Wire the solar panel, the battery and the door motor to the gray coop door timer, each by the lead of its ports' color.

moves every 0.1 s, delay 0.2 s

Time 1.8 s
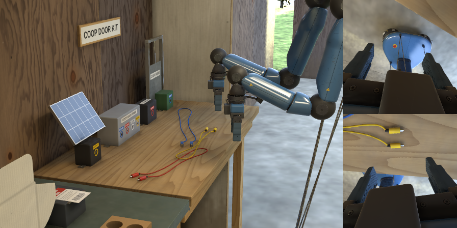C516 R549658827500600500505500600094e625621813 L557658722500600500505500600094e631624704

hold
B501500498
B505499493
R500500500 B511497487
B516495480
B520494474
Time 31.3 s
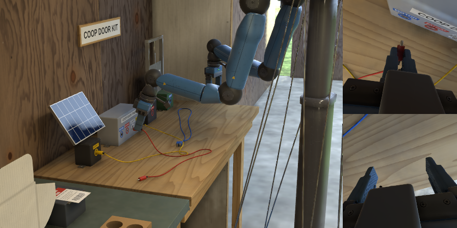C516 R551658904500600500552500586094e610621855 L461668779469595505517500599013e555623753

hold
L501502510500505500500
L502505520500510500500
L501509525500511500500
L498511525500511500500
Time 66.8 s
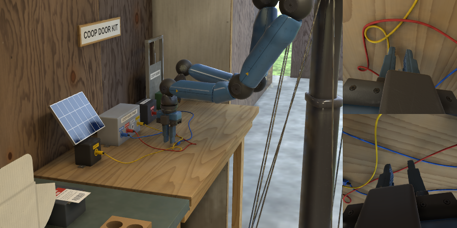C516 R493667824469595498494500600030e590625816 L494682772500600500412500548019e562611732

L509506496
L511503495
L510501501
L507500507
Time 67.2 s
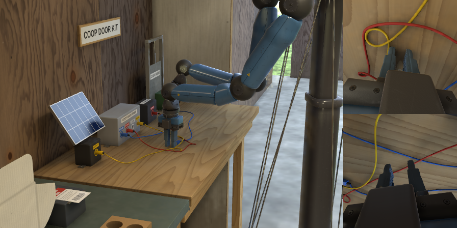C516 R493667824469595498494500600030e590625816 L497684770500600500412500548019e565613730

L504500507
L502500505
hold
hold
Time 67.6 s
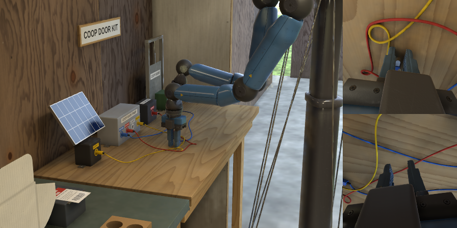C516 R493667824469595498494500600030e590625816 L499685773500600500412500548019e566614731

L500499500500500500481
hold
hold
hold
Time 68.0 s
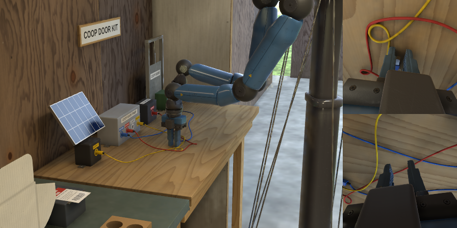C516 R493667824469595498494500600030e590625816 L499684773500600500412500548017e566614731

hold
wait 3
L500488500
R501499499499500500503 L500476500502502501500
R503496492495499499500 L497471500506508504500
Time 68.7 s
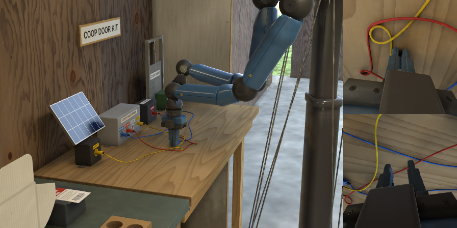C516 R493667824469595498494500600030e590625816 L499684773500600500412500548007e567614731

R505492483490498498500 L495472500511514508500
R508486473484498498500 L493479500514518510500
R511481464478497497500 L492487500515519511500
R512480461476496497500 L493490501516520512500
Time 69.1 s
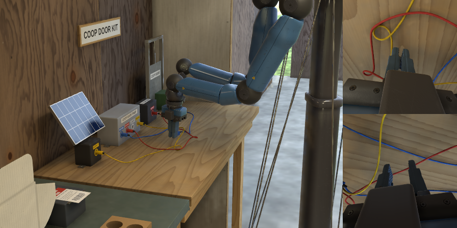C516 R495664819471595487492511599033e590625816 L498672773492599513421486560007e572618725

R511479460475496497500 L493490502516521512500
R512478460475497496500 L493489502516520512500
R512479461475497496500 L494489501516520512500
R509486462479497497500 L495489500516521512500
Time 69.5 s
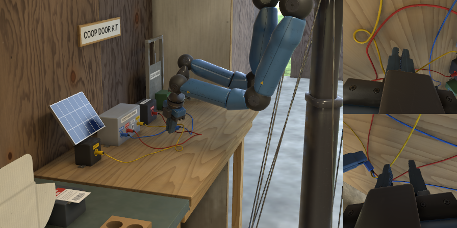C516 R499655802476585453488546588033e590625816 L494667774484590540447458574007e577620718

R505496464484497498500 L495488501515520511500
R501504471490498499500 L496491500512516509500
R499509480495499499500 L497494500509512507500
R499507490 L499496500
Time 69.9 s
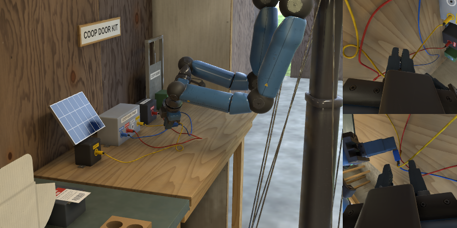C516 R502651786481569430487569571033e591625816 L492662774485575564478434572007e577621714

L500498500501502501500
hold
hold
hold
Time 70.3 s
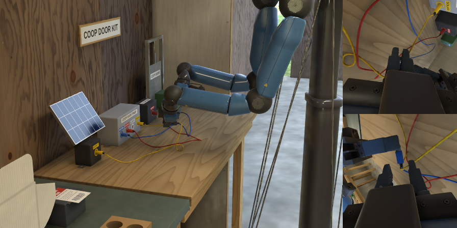C516 R502653782482567428487571570033e591625816 L491661774487570570487429569007e577621714

hold
R498504495
R497508491
R497510488
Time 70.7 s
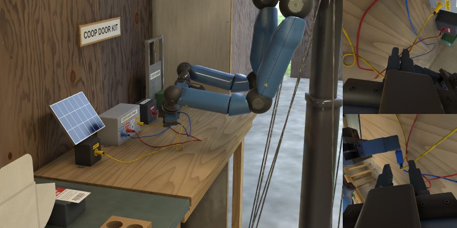C516 R502654781482567428487571570033e591625816 L491661774487571570487429569007e577621714

R497511487
R498511488
R498510490
R499505494
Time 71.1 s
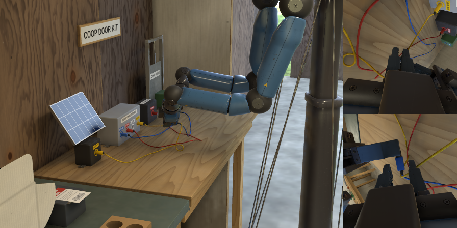C516 R500659776482567428487571570033e590625815 L491661774487571570487429570007e577621714

hold
hold
R501500499500501501467
hold
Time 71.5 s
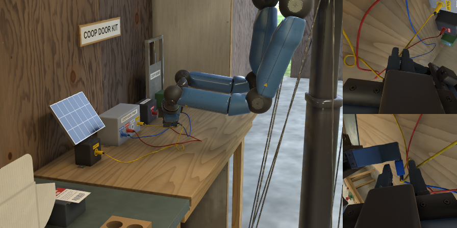C516 R500660775482568428487570570033e590625815 L491661774487571570487429570007e577621714

R501500500500500500500
hold
hold
hold
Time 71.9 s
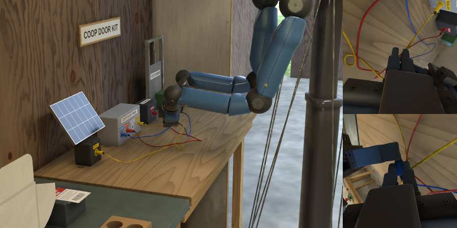C516 R500660775481568429487570570014e591625815 L491661774487571570487429570007e577621714

hold
hold
L501499500500500500523
hold
hold
R500500499
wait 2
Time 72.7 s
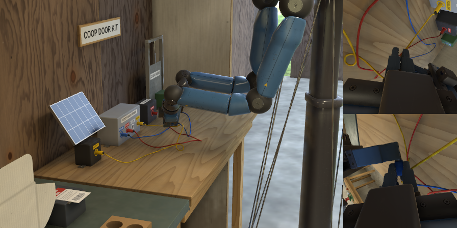C516 R500661775481568429487570570014e591625815 L491661774487571569487429570018e577621714

L501497496
L502490489
R500499503501502499500 L504486480495499500500
R499498508504507499500 L506486471488498502500
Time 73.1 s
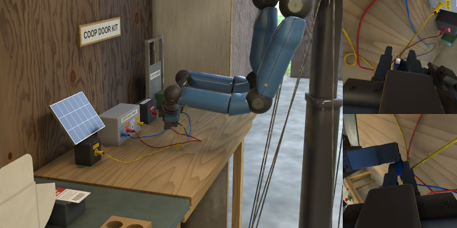C516 R500661774481568429487570570014e591625815 L492660773487571569487429570030e577621713

R498499515509512499500 L507493469481497503500
R498499523513517499500 L506502473477497504500
R497498528515520498500 L505508478475497504500
R496498530516521498500 L505509478474496504500
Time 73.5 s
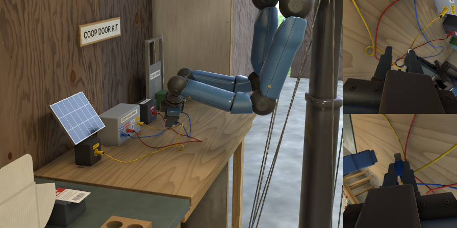C516 R499660779473574439498563578014e595625815 L494656761482583553487445582030e581622713

R497498530516522498500 L504508478474496504500
R497497530516522498500 L504508478475496504500
R498497530516521498500 L504506480478497504500
R499497530516521498500 L503503484483498503500
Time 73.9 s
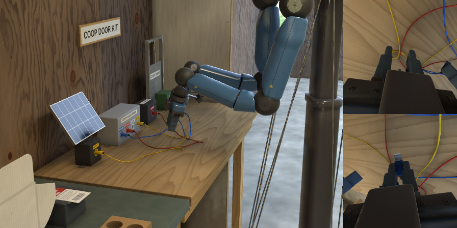C516 R498659793461587469527543586014e599625815 L496659751474595516484479597030e584623715

R499496530516522498500 L502502490490499502500
R500496531516522498500 L501501496496499501500
R500496530516521498500
R500495529516521498500
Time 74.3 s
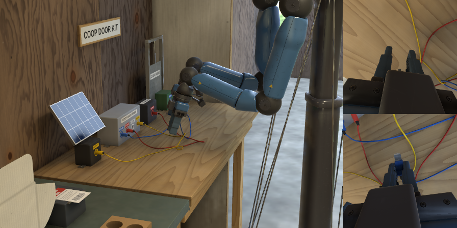C516 R497658806459591504556521580014e597625815 L497661745470595495482499598030e586623716

R501495526514519498500
R501496520511515498500
R501498513507509499500
hold
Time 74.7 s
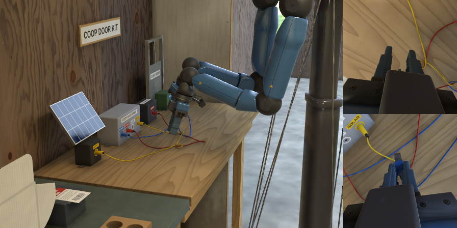C516 R498656819469588537580502560014e591625814 L497661745470595495482500598030e586623716

hold
hold
R502501510500499499500
R503502522500498499500
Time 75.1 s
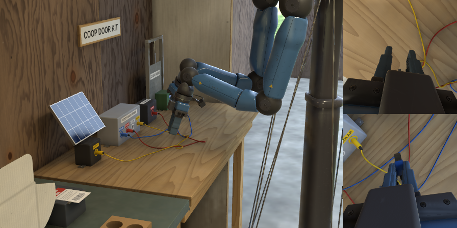C516 R498656820471587540581501558014e591625814 L497661745470595495482500598030e586623716

R505503535499496498500
R506504544498495498500
R507505549498495498500
R508505549499494498500
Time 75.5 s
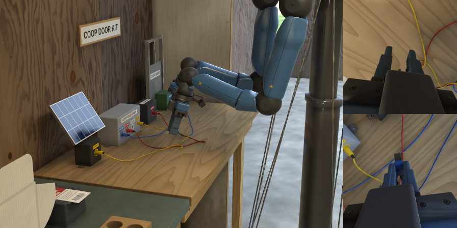C516 R500657835471588537578500563014e595625815 L497661745470595495482499598030e586623716

R507504549499494498500
R507504549499495498500
R507505549499495498500
R507505549499494498500
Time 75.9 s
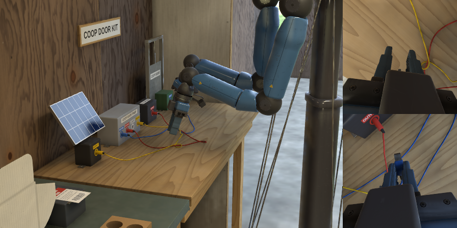C516 R503660857471590532572499569014e595625815 L497661745470595495482499598030e586623716

R507504549499494498500
R507505550499495498500
R507505549499495498500
R508504549498494498500
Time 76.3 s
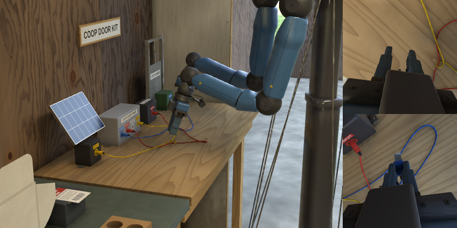C516 R507662878471592527566499575014e589625820 L497661745470595495482499598030e586623716

R507504549498494498500
R507505549499495497500
R507505549499495497500
R508504549499494498500
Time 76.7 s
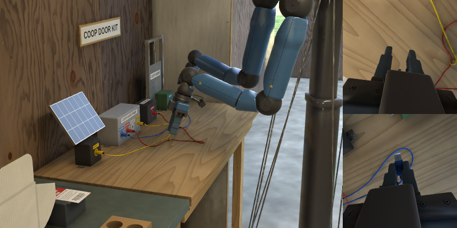C516 R510664900472593522559499581014e582622831 L497661745470595495482499598030e586623716

R508504549499494498500
R507504546499495498500
R506503537499496498500
R504502526499497499500
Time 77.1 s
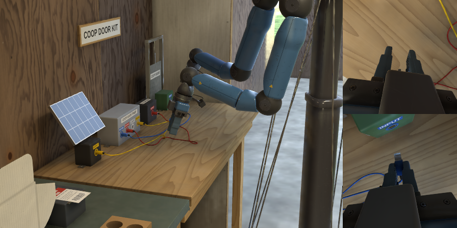C516 R514667922473595517552500586014e575617846 L497661745470595495482499598030e586623716

R502500514
hold
hold
hold
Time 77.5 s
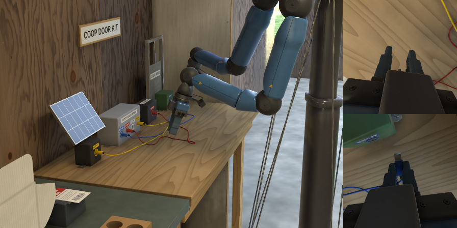C516 R515667929473595515549500587014e573614853 L497661745470595495482500598030e586623716

hold
R496504493500495500500
R491508487500489500500
R486511485500488500500
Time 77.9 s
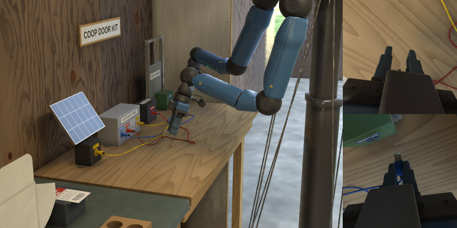C516 R514668928473595514547500588014e573614852 L497661745470595495482500598030e586623716

R482513487500490500500
R481511494
R483507500500498500500
R487503503
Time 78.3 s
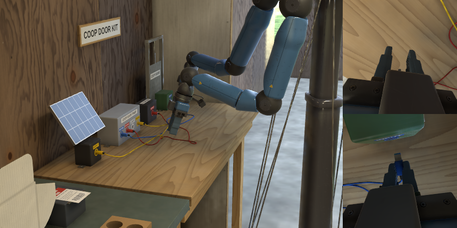C516 R507673923471595510534500594014e570613852 L497661745470595495482499598030e586623716

R490500504
R491499504
R492499503
R492500502
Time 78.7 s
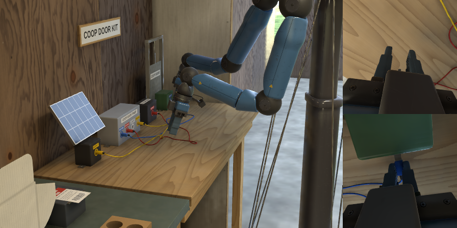C516 R501674924471595510533500594014e566610855 L497661745470595495482500598030e586623716

R489500503
R487500504
R487500505
R487500505
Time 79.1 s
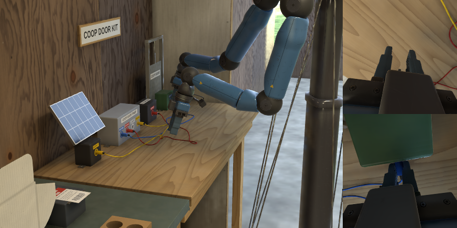C516 R500674925473596510533500594014e564608857 L497661745469595495482499598030e586623716

hold
R492500503
R497500501
R499500500
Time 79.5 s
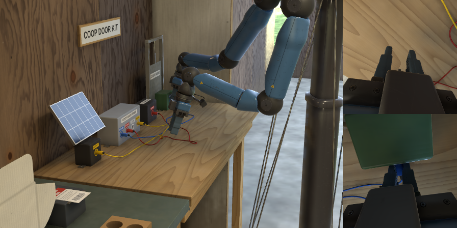C516 R500674925473596510533500594014e564607857 L497661745469595495482499598030e586623716

R500500499
R500500499
hold
R500500499
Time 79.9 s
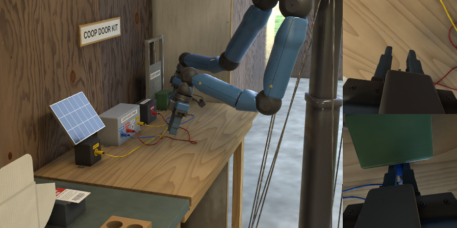C516 R500674925472595510533500594014e565609856 L497661745470595495482500598030e585623716

hold
R500500499
R497500500500500500500
R494500501
R491500503
R489500504
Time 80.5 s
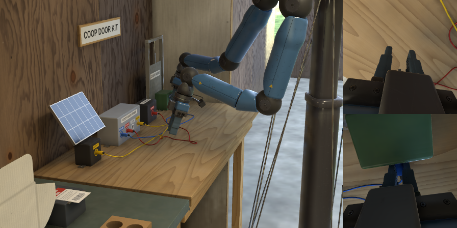C516 R499674925472595510533500594014e565608857 L497661745469595495482499598030e586623716

R486500505
R484500506
R484501506
R486501506
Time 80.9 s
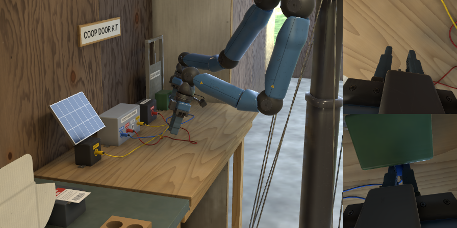C516 R499674925473596510533500594014e563606858 L498660745469595495482499598030e586623716

R492501504
R498501501
R501500500
R502500499
